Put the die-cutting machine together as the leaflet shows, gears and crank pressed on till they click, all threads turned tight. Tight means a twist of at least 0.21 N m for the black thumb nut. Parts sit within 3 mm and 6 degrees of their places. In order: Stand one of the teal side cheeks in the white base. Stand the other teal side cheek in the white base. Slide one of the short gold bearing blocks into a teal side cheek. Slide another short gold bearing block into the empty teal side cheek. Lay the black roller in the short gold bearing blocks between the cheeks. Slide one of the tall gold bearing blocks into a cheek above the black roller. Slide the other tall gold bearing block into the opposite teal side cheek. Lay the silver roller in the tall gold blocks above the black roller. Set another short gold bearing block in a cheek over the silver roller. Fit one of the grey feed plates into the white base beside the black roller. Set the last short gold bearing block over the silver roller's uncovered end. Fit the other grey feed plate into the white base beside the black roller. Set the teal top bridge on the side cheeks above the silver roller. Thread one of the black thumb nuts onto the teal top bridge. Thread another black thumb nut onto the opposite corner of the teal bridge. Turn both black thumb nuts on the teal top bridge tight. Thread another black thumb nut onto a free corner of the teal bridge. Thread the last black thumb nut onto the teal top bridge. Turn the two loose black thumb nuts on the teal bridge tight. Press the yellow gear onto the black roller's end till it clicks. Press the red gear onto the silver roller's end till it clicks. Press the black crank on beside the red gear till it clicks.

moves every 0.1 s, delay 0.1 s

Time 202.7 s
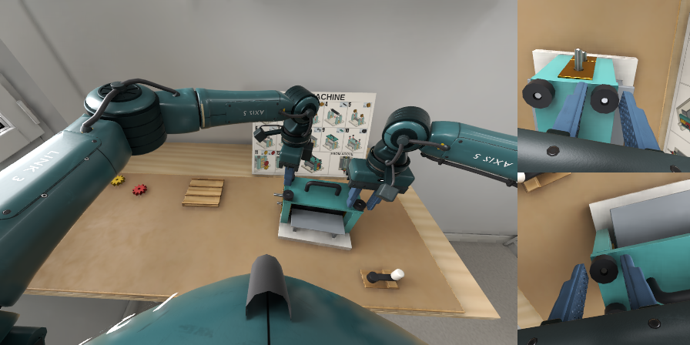C545 R566599323501600500400501506036e625543276 L525599345502600499522500598036e456535315

R500500500500446501500 L501500500500446500500
R500500500500445501500 L501500499500445500500
R501501500500446500500 L500500499500445501500
R500500500500445500500e501495500 L500499500500445501500
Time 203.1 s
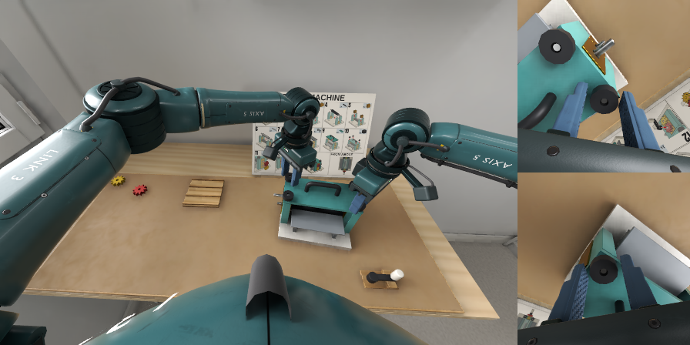C545 R566600323500600500428500430036e625543276 L526600345502600500442501582036e456534315

R500500500500446501500 L500500500500446500500
R500500500500446501500 L500500500501446500500
R500500500500445500500 L501500500501445500500
R500500500500446500500 L501500500500446500500
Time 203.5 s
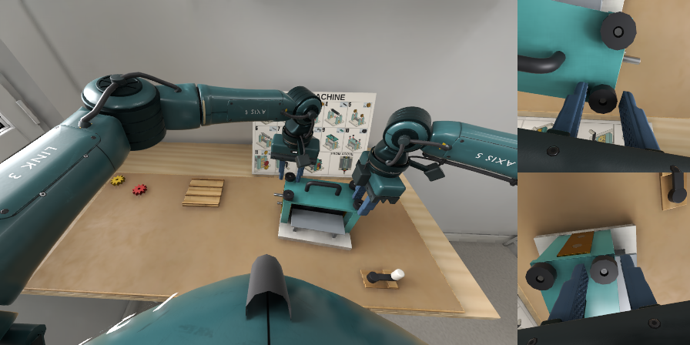C545 R566599323500600500503500400036e625542276 L526599345501600501401501512036e457533315

R500500500500445501500 L500500501500445500500
R500500500500445501500e500496500 L500500500500445500500
R500500500500445500500 L501500500500445500500
R500500500500446500500 L501500500500446500500
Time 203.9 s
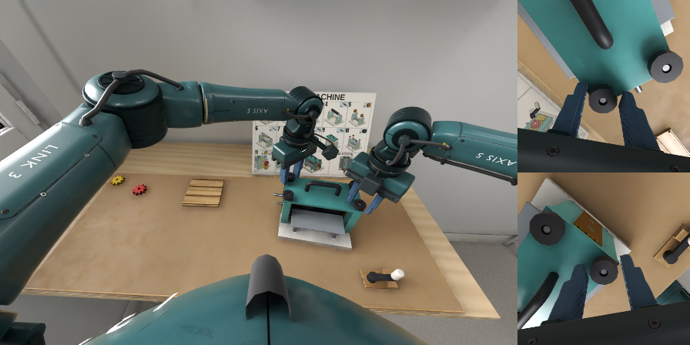C545 R566599323500600500576500436036e625541276 L526599345500600500425500434036e458532315

R500500500500446500500 L500500500500446500500e503493499
R500500500500445500500 L500500500500445500500
R500500500500449501500 L500499500500450500500
R500500500500469500500 L500500501500469500500
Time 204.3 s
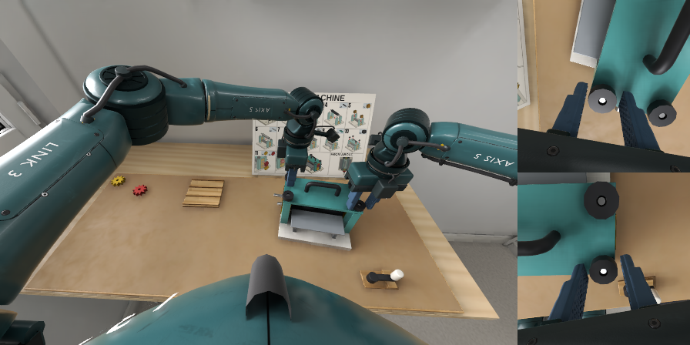C545 R566600323500600500599500513036e625541276 L526600345500600499497499400036e459530314

R500500500500490500500 L500500501500489500500
hold
R500500500500500500500
hold
R500500500500504500464 L500500500500504500464
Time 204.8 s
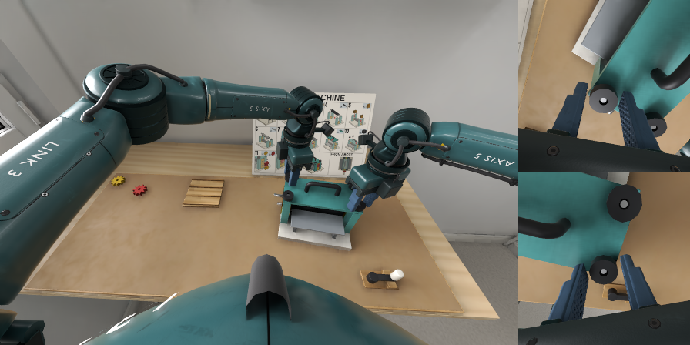C545 R566600323500600500595500531036e625542276 L526600345500600499516499401036e460529314

R500500500500523500500 L500500499500523500500
R500500500500544500500 L500500499500544500500
R500500500500553499500 L500500499500553500500
R500500500499554499500e500498501 L500500499500555500500
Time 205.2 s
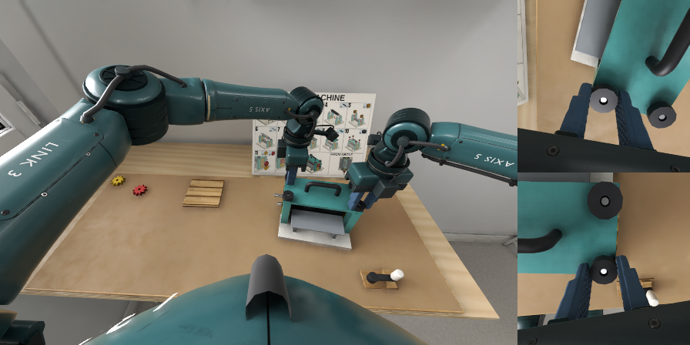C545 R566600323500600500600500497028e625542276 L526600345500600500482500402027e459530314

R500500500500554500500 L500500499500554500500
R500500500500555499500 L500500499499554500500
R500500500500555499500 L500500499499555500500
R500500500500555499500 L500500499500556500500
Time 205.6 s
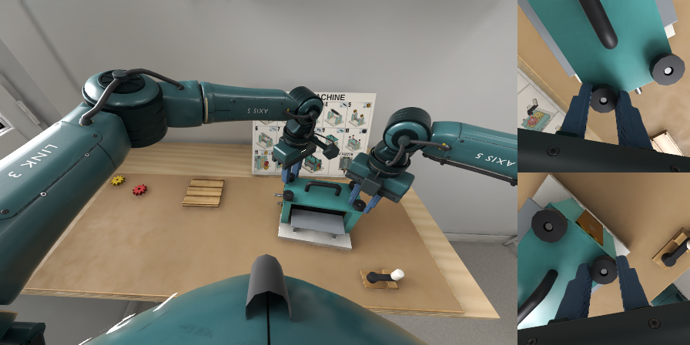C545 R566599323500600500565500424028e625542276 L526599345500600501415501447027e458531315

R500500500500554499500 L500500499500554500500
R500500500499555499500e500498501 L500500499499554500500
R500500500499555499500 L500500499499555500500
R500500500499554499500 L500500499500554500500
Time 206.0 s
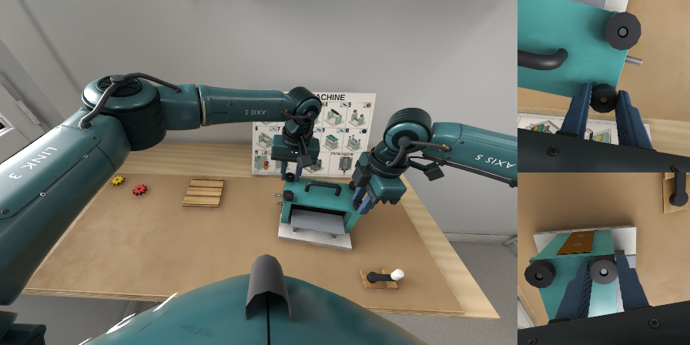C545 R566599322500600500487500401028e625542276 L526599345501600501404501528027e457533315

R500500500500554500500 L500500499500554500500
R500500500500555500500 L499500499500555501500
R500500500500555500500 L499500500500555501500
R500500500500555499500 L500500500500555501500
